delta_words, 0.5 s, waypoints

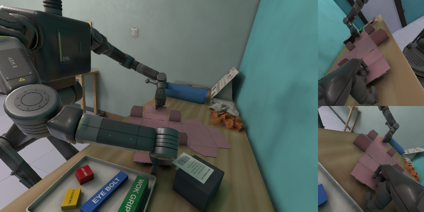R 30 415 453, 0 99 11, 1 -11 99, 27, tips 16 18 106, 16 77 107, 6 44 74, -10 40 66, -21 39 60. L 33 413 976, 0 99 -11, 1 11 99, 27, tips 16 -18 106, 16 -77 107, 6 -43 75, -10 -40 66, -22 -39 59. Base. Camera 423, 5 37 93, 99 -12 0

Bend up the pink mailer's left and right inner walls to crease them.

R up 10 away 15 tipaway 0 close 1t500500500i500500500m500500500r500500500l500500501 L right 1 up 11 near 15 tipaway 0 open 1t500501500i500500500m500500500r500500500l500500500 B500500500
